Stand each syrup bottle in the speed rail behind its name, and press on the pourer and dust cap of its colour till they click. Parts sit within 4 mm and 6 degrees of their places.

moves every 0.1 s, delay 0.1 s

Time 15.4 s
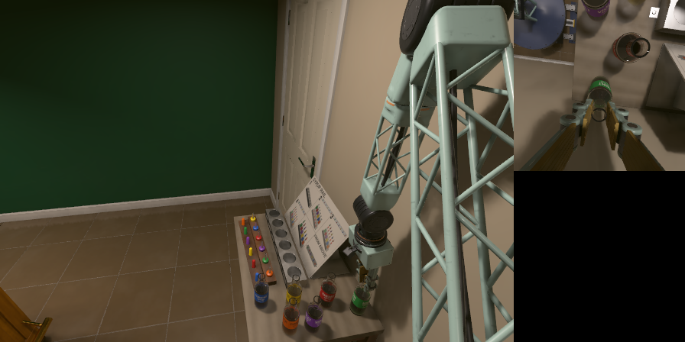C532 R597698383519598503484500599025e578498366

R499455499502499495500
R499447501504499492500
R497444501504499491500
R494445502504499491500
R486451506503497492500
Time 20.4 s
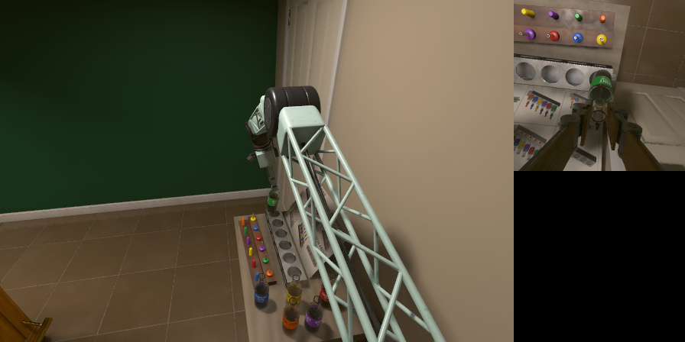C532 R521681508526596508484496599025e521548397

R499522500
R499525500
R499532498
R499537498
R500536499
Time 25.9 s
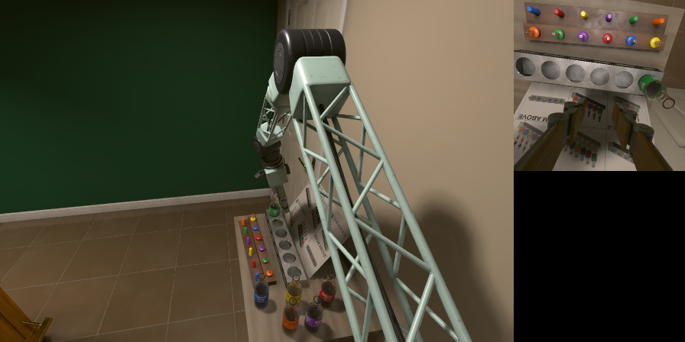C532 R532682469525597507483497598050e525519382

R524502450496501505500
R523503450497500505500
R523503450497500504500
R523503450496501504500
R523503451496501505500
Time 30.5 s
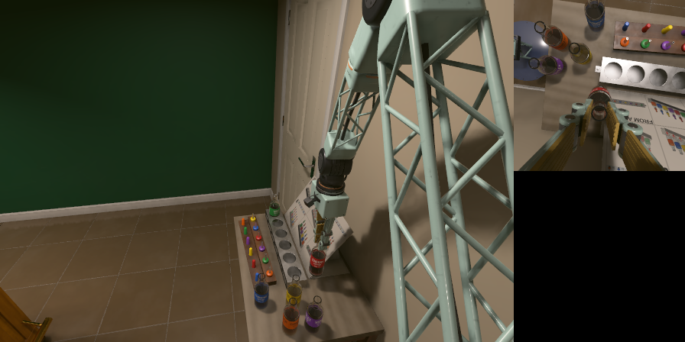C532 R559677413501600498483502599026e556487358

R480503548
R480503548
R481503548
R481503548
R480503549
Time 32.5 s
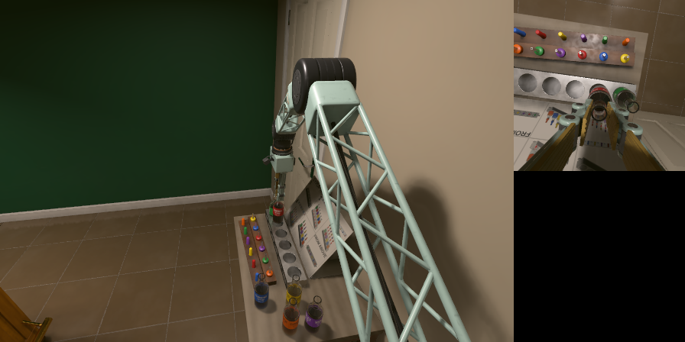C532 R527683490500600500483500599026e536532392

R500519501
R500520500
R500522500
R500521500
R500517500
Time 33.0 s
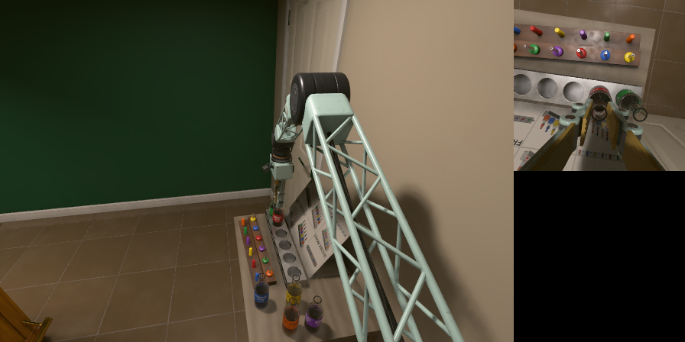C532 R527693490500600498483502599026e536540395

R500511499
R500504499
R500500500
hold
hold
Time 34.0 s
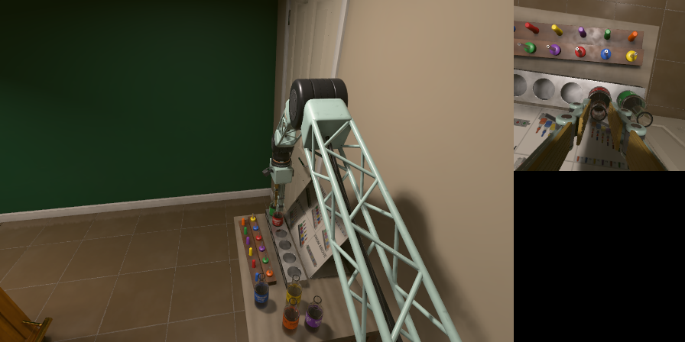C532 R527698490500600498483502599041e536544397

hold
hold
hold
hold
R500486499
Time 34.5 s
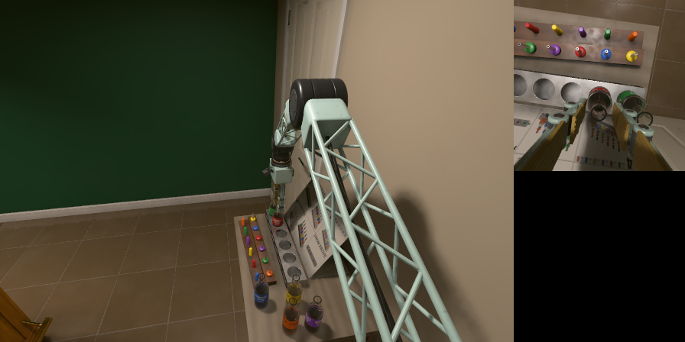C532 R527698490500600498483502599050e536544397

R501470497
R502455492
R503452485500500500500
R504454475
R506460464
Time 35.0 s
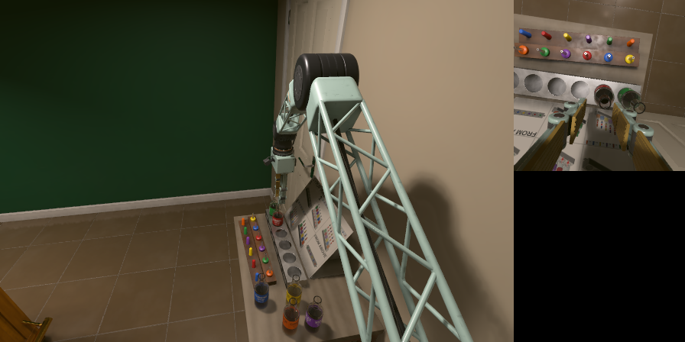C532 R528679485500600500483500599050e537530390

R509473455
R510485449
R510496446498500500500
R510504445
R511508445
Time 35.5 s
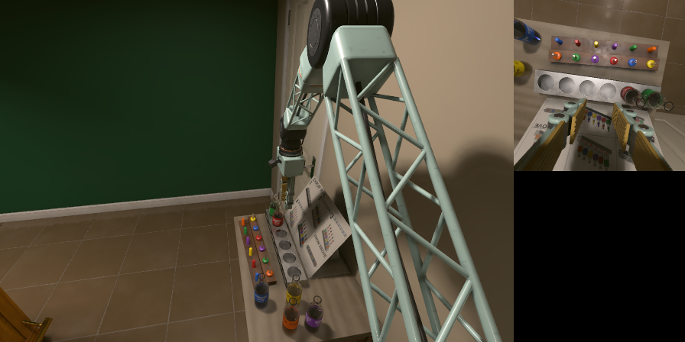C532 R533669460500600502483498599050e540505374

R511510446
R510510446
R510511446
R510510446
R510511445
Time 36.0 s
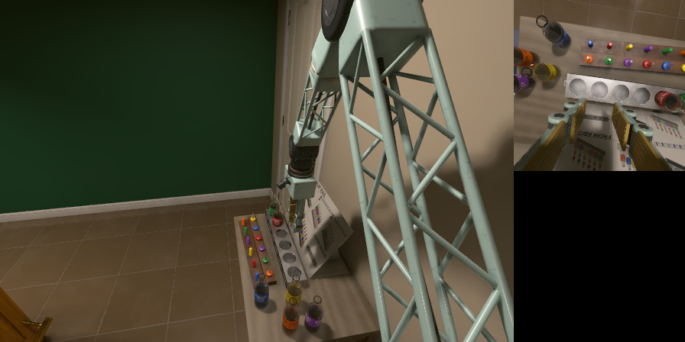C532 R538674433500600501483499599050e543493364

R510510445
R510511446498500500500
R510511447
R510510446
R510510446498500499500
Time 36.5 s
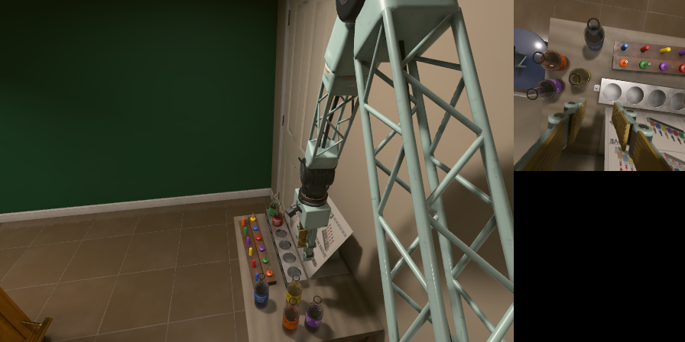C532 R544680401500600502483498599050e546486357

R510510446
R510510447
R510510449
R507508458
R504506470498500500500
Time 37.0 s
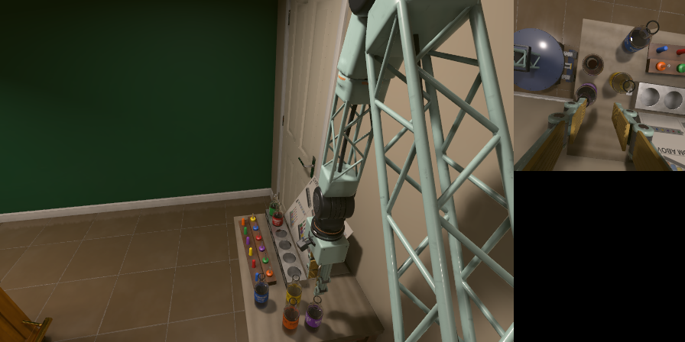C532 R550686372500600502483498599050e549484355

R503503484
hold
hold
hold
hold
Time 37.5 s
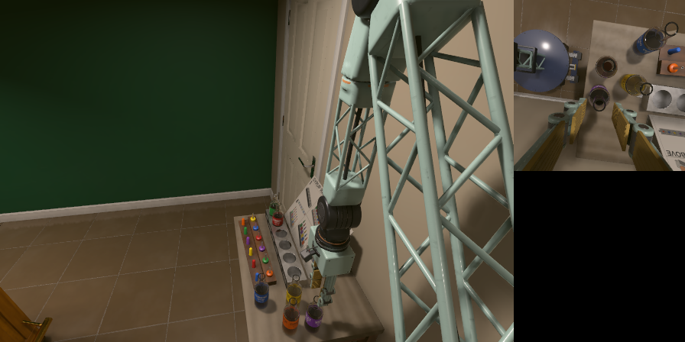C532 R551687367500600501483499599050e551485355

hold
R500511500
R500521500
R500525501
R500522500
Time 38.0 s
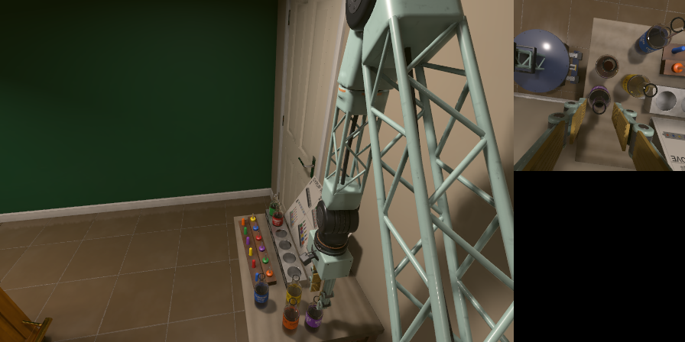C532 R551693367500600500483500599050e551489359

R500516499
R500510500501500500460
R500505500501500500460
R500502500500500500460
R500501500500500500460
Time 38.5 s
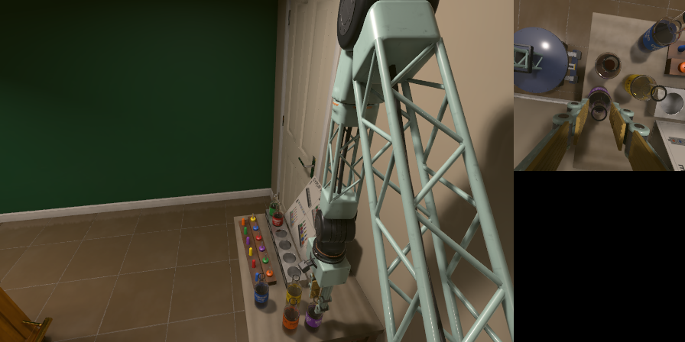C532 R551699367500600500483500599034e551496367

hold
hold
hold
hold
hold
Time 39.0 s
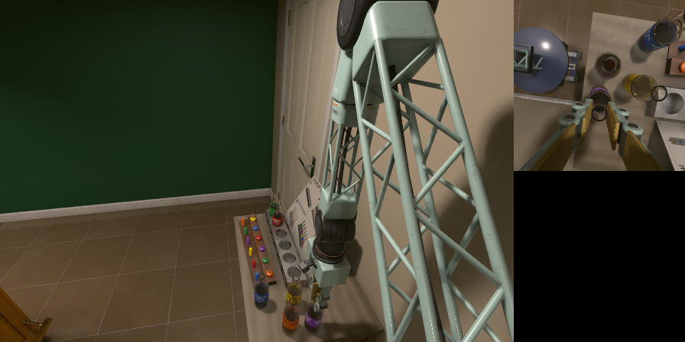C532 R551699367500600500483500599027e551497367

R500487500
R500473501
R502463506
R505461516
R511471529
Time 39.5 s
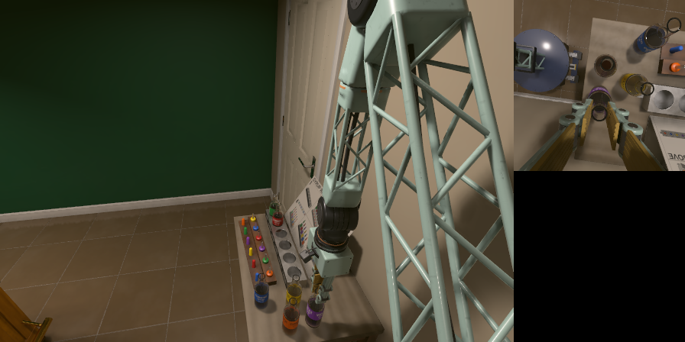C532 R551688369500600500483500599027e551488358

R514483541
R512495550
R508499551
R501500552
R493501552
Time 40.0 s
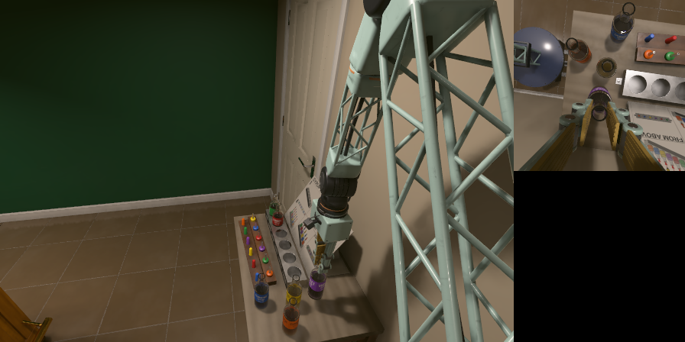C532 R556681392500600497483503599027e555485355

R487500550
R484500549
R482500550
R482500549
R483500550
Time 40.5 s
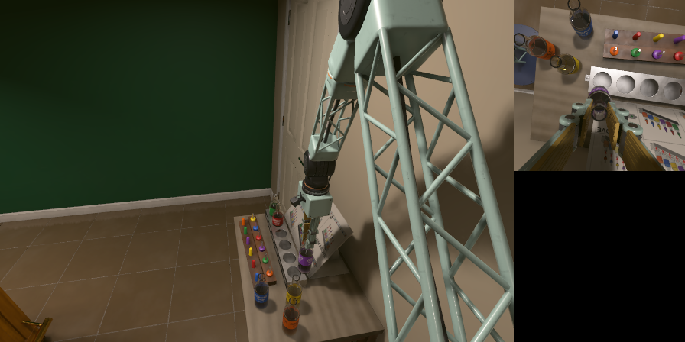C532 R549682419501600497483503599027e550493364

R483500549
R483501550
R482501549
R482500550
R483500550
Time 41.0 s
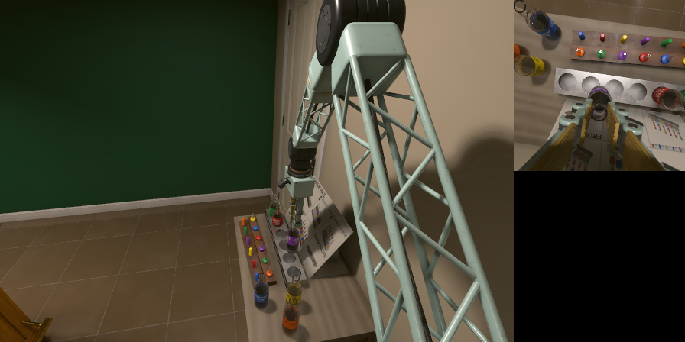C532 R539682446501600497483503598027e544504374

R484501549
R484501546
R486500537
R490500526
R496499513
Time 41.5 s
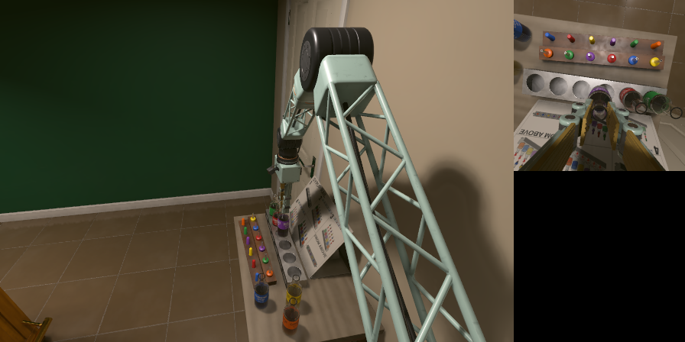C532 R531682469501600498483502598027e539518383

R499499504
hold
hold
R501506499499500500500
R501514498
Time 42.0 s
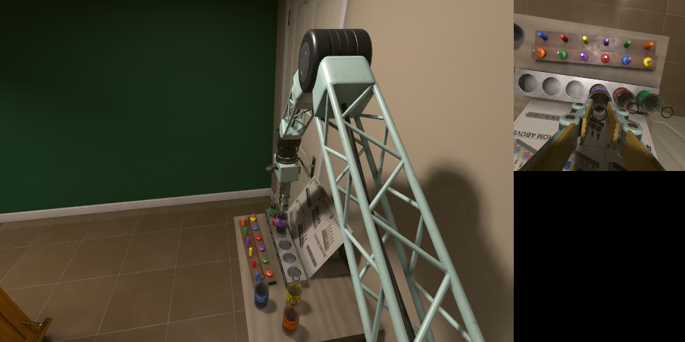C532 R530683471500600500483500599027e538519384

R500519499499500500500
R500519500
R500521500
R500523500
R500517499
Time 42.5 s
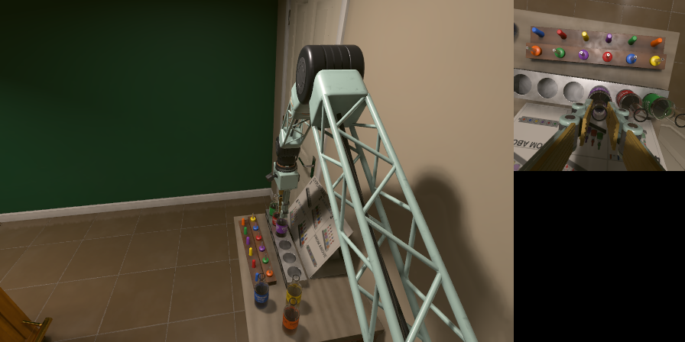C532 R530694471500600499483501599027e538526388

R500511500
R500504500
hold
hold
hold
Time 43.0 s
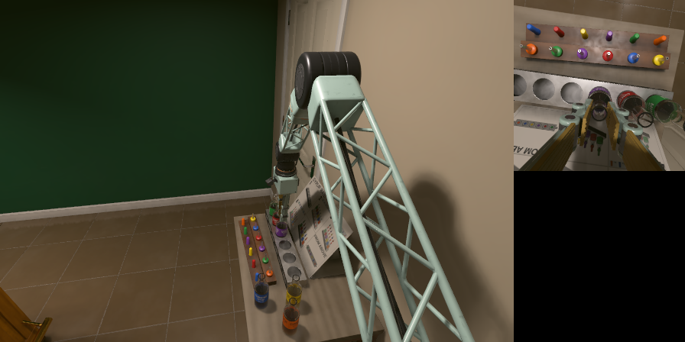C532 R530698471500600499483501599027e538529390

hold
R500501500500500500523
R500500500
hold
hold
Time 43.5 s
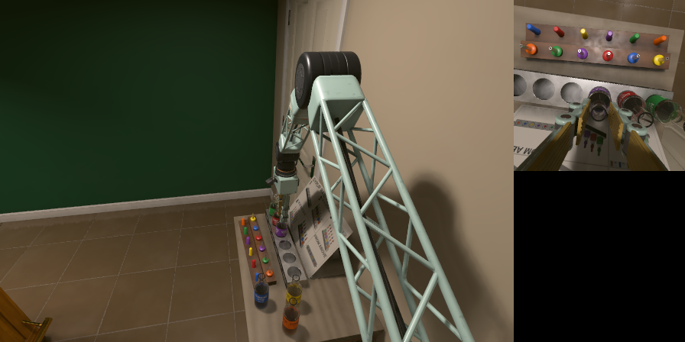C532 R530698471500600499483501599036e538529390

hold
hold
hold
hold
R500487499
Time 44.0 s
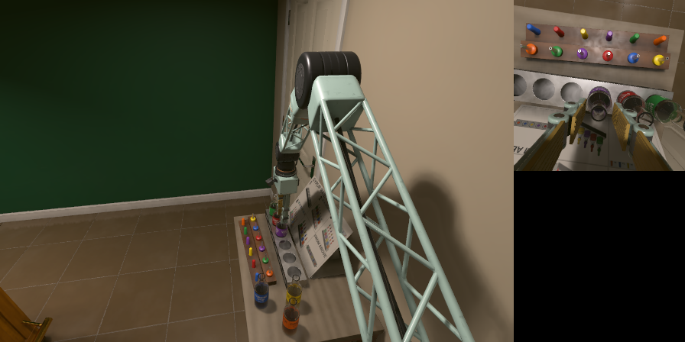C532 R530698471500600499483501599050e538529390

R500472497
R501457492
R501454487
R501456476
R502463465499501500500
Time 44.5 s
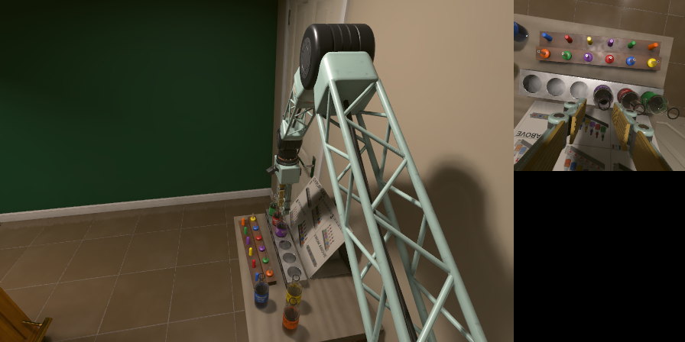C532 R531680467500600500483500599050e538516382

R502476456
R503488451
R503500448
R503507447
R502512447
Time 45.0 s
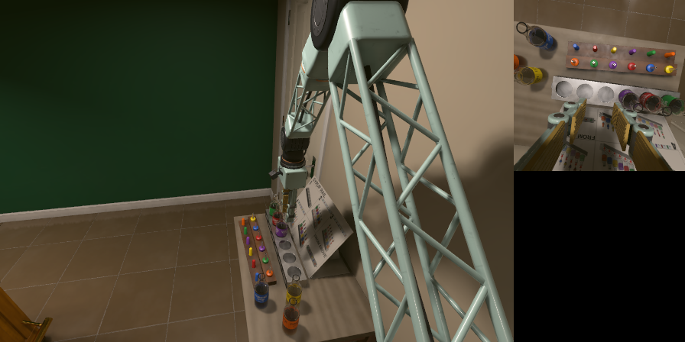C532 R532672442500600502484498599050e539497367

R502514449
R503515449
R503514449
R503514448
R503515448
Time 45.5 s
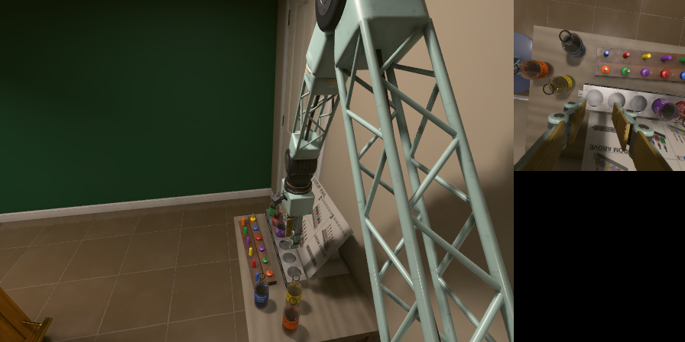C532 R534679414500600501484499599050e539490360

R503514449
R502513452
R502510461
R501508472
R501504486
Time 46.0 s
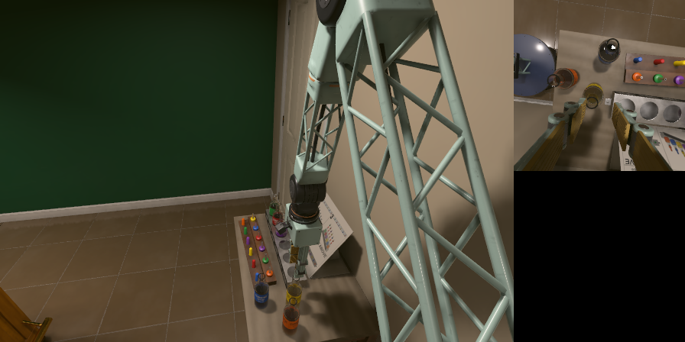C532 R535686389500600501484499599050e539487358

hold
R500500501499500500500
hold
hold
R500511499
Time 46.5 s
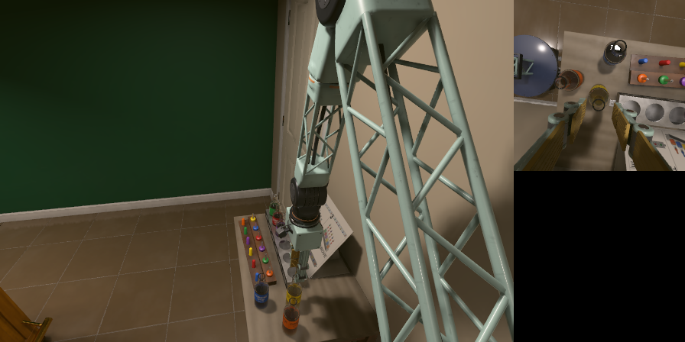C532 R535686387500600500484500599050e539488358

R500522499
R500526500
R500522499
R500515499
R500510500501500500460
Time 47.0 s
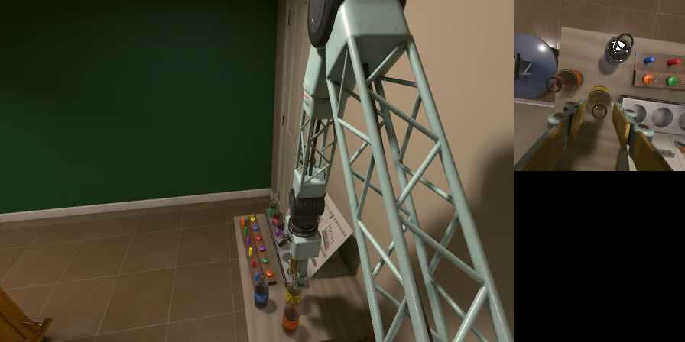C532 R535697387500600500484500599050e538496366

R501505500501500500460
R500503500500500500460
R500501500500500500460
R500500500500500500466
hold
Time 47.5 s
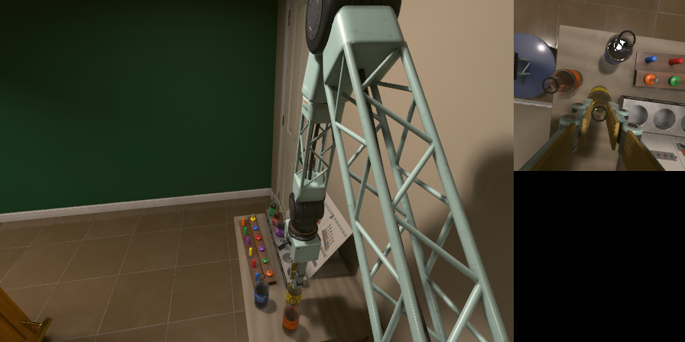C532 R536699387500600500484500599026e538498368

hold
hold
hold
hold
hold
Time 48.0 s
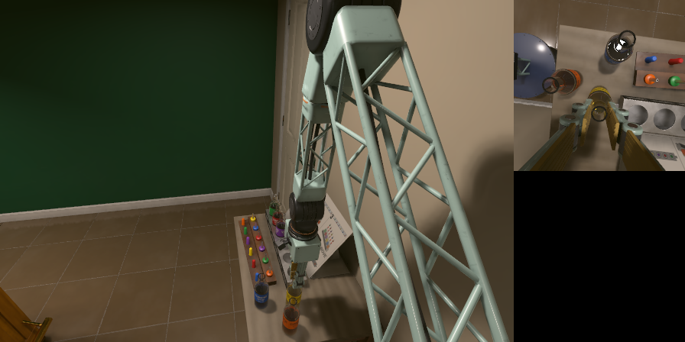C532 R536699387500600500484500599026e538498368

hold
R499499500
hold
hold
hold
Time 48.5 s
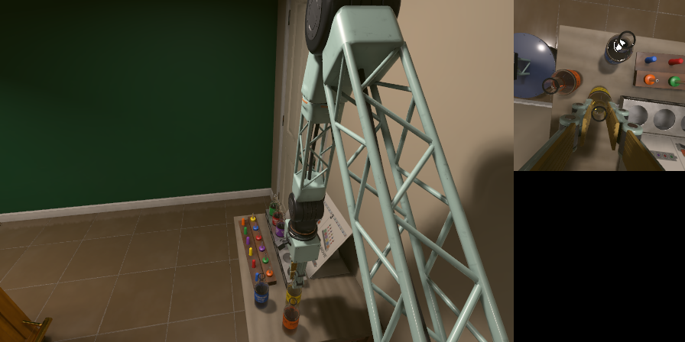C532 R535699387500600500484500599026e537498368

R501487500
R500474501
R500461506
R499456514
R499460526
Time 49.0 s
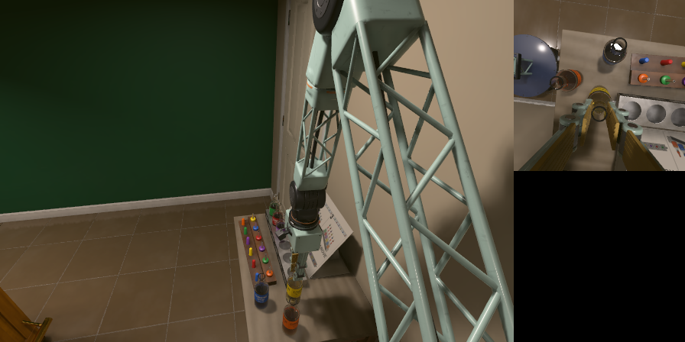C532 R535687389500600500484500599026e538490361

R499469537
R499483546
R499492549
R498498551
R498501551
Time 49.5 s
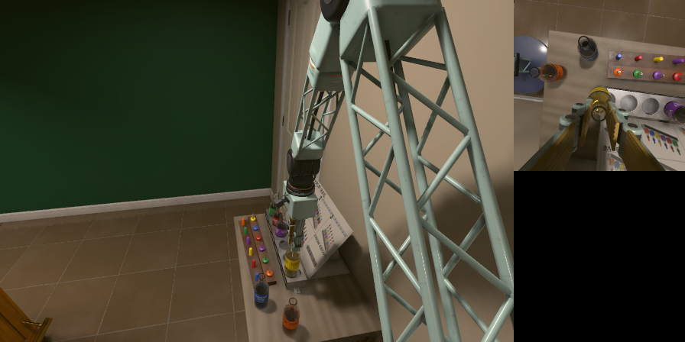C532 R535676410500600497484503599026e540486356

R499502550
R499502550
R499501550
R499502550
R499504545
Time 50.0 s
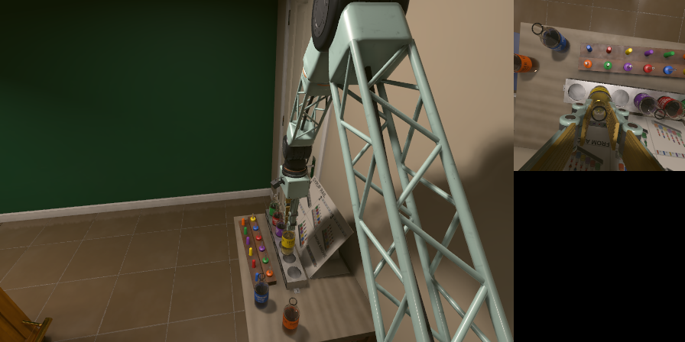C532 R534676435500600497484503599026e540497367

R499506538
R499511525
R500514512
R500510504
R500502500
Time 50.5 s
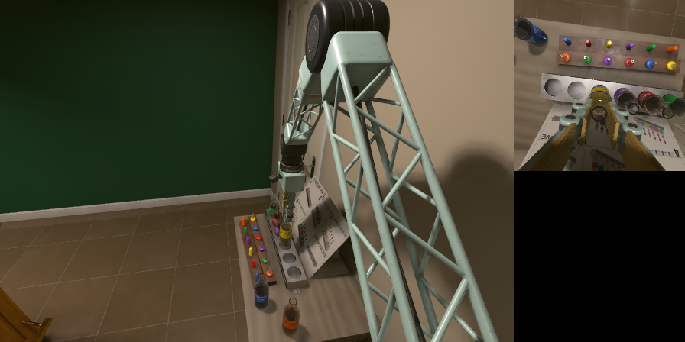C532 R533682452500600499484501599026e540508376

hold
hold
R501506500499500500500
R502513500
R502519500499500500500
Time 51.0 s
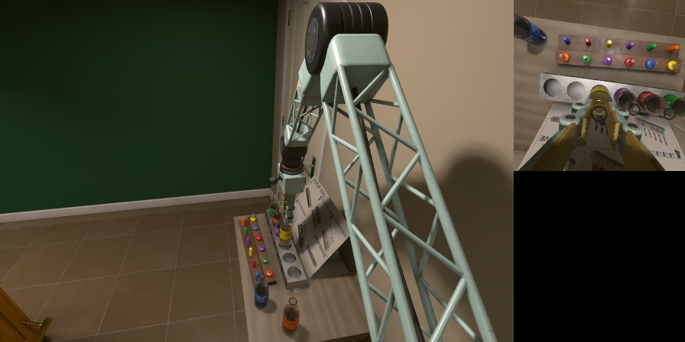C532 R533684452500600499484501599026e540509377

R501521499
R500522500
R500522499
R500517499
R500511500
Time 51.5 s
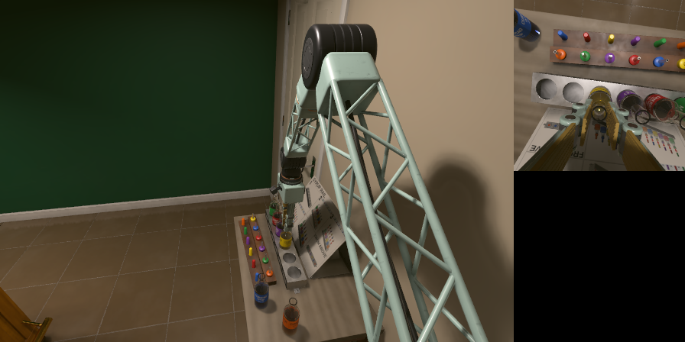C532 R534696452500600499484501599026e539517383

R500504500
hold
hold
hold
hold
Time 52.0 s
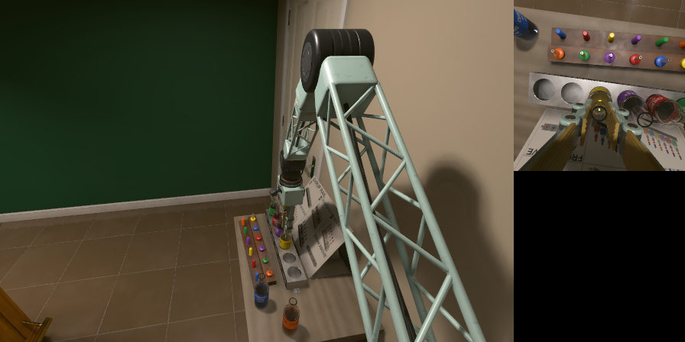C532 R534698452500600499484501599026e539519384

R500500500500500500524
hold
hold
hold
hold
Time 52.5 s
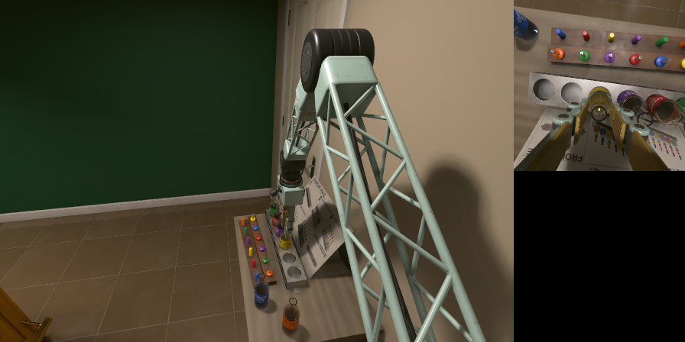C532 R534698452500600499484501599048e539518384

hold
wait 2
R499487499
R499473498
R497459494
R495454489
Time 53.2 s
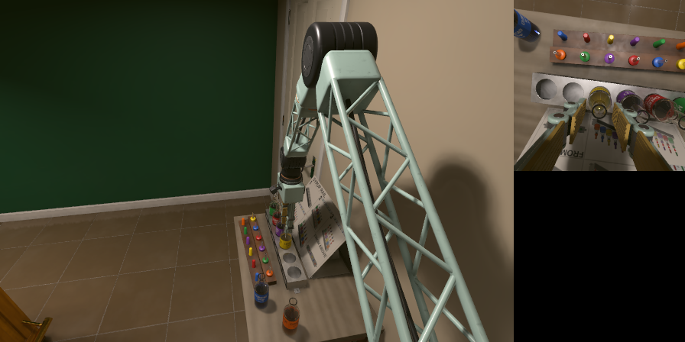C532 R533693452500600499484501599050e539514381

R490456479
R486464469
R482478461
R479490456499499500500
R478501454
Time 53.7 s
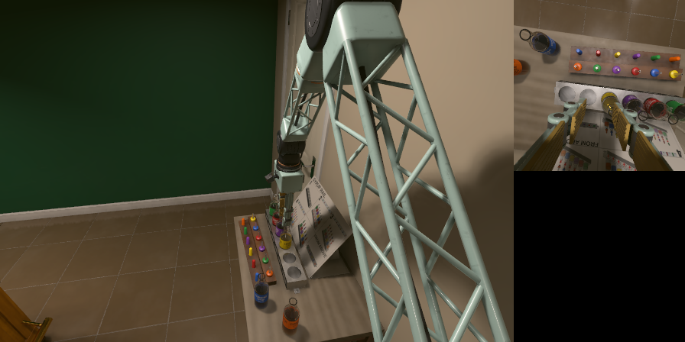C532 R527673439500600500484500599050e536496366

R478509454
R479514455
R479516455
R479516455
R479516455
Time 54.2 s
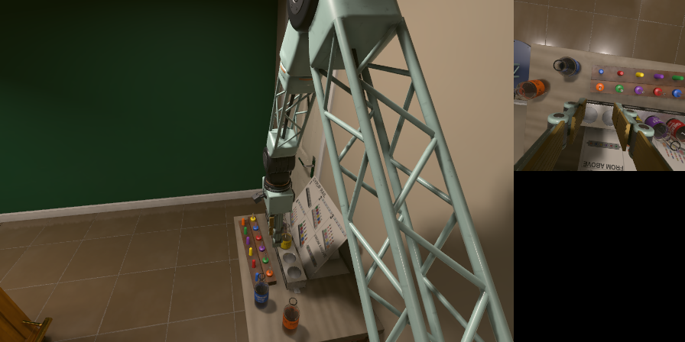C532 R516677414500600501483499599050e527489358

R480516455
R481515458
R484512466
R489508477
R495504488
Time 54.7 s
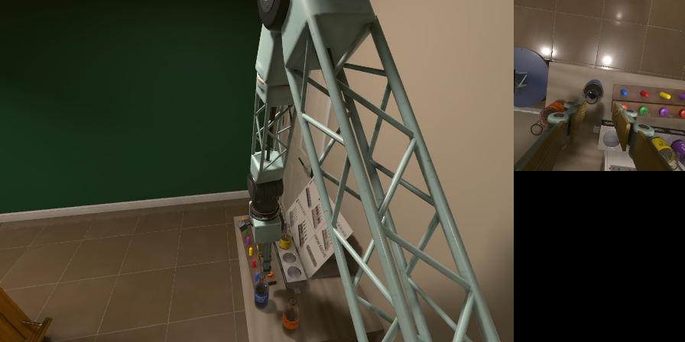C532 R506685391501600501483499599050e517489355

hold
hold
hold
R501511500500500500500
R501522500
